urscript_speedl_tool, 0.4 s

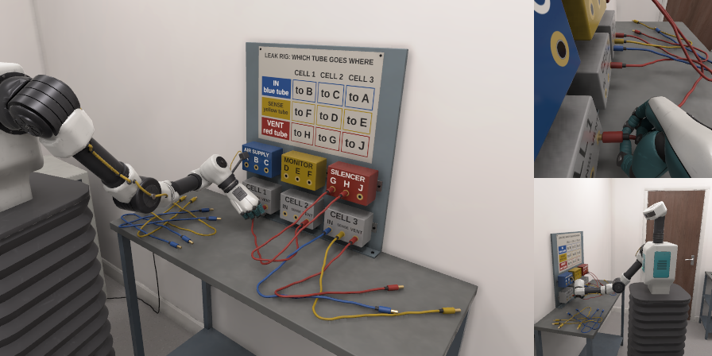R -17 595 1215, 39 83 40, 57 12 -81, 0, tips 15 42 105, 19 53 109, 7 45 62, -10 43 56, -22 42 51. Base. Camera 636, 0 36 93, 100 -1 0

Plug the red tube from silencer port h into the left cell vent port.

speedl(in_tool([0.002, 0.001, 0.004, 0.00, 0.00, 0.00]), a=5)
rq_move(254)
set_thumb([0.000, 0.000, 0.000])
set_index([0.000, 0.000, 0.000])
set_middle([0.000, 0.000, 0.000])
set_ring([0.000, 0.000, 0.000])
set_little([0.000, 0.000, 0.000])
set_base([0.000, 0.000, 0.000])
